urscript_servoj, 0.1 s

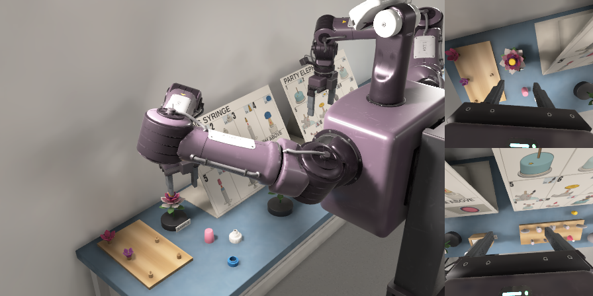R joints 138 58 -139 96 -81 22 118, 478 -388 197, 0 0 -100, 3 -100 0, 110. L joints 118 47 -119 104 -72 14 130, 506 221 156, 9 -5 -99, -28 -96 2, 61. Torso joints 743. Base. Camera -390 903 922, 63 -59 -50, -70 -72 -3
servoj([2.4020, 1.0113, -2.4245, 1.6790, -1.4152, 0.3899, 2.0623]) # right
rq_move(0) # right
servoj([2.0612, 0.8124, -2.0758, 1.8120, -1.2575, 0.2388, 2.2653]) # left
rq_move(113) # left
set_torso([0.743])
set_base([0.000, 0.000, 0.0000])

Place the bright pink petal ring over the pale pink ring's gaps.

servoj([2.0612, 0.8268, -2.1115, 1.6540, -1.2950, 0.2799, 2.1376]) # left
